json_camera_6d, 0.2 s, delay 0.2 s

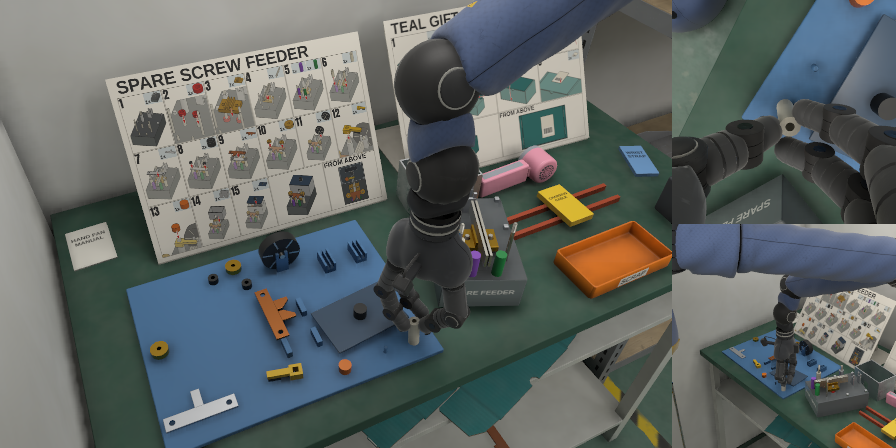R 117 131 843, 0 73 69, -81 -40 42, 0, tips 0 -13 176, 15 15 179, -15 4 175. Base. Camera 734, 0 -73 -69
{"arm": {"position": [0.117, 0.131, 0.843], "rotation": [-0.586, 0.554, -0.591, -0.811, -0.404, 0.424], "gripper": 0.000, "thumb": [0.000, -0.013, 0.176], "index": [0.015, 0.015, 0.179], "middle": [-0.015, 0.004, 0.175]}, "base": [0.000, 0.000, 0.000]}

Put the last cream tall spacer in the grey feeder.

{"arm": {"position": [0.117, 0.126, 0.837], "rotation": [-0.585, 0.555, -0.591, -0.811, -0.403, 0.425], "gripper": 0.000, "thumb": [0.000, -0.003, 0.172], "index": [0.015, 0.001, 0.174], "middle": [-0.015, 0.003, 0.174]}, "base": [0.000, 0.000, 0.000]}
